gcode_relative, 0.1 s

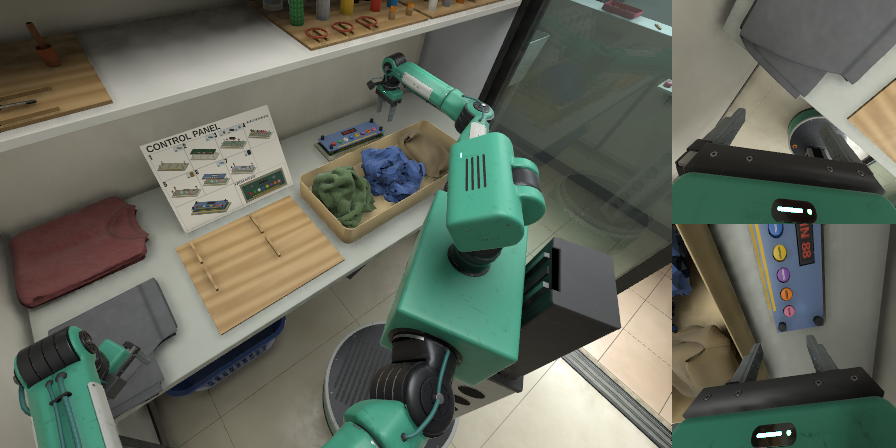R 440 -802 973, -1 0 -100, 84 -54 -1, 64. L 584 442 1021, 1 0 -100, 0 -100 0, 110. Base. Camera 180 417 1752, 20 -59 -78, -91 -40 6

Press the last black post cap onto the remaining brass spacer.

T1 G91 G1 X-6.2 Y-16.1 Z10.2 A0.0 B0.0 C0.0 S94.8
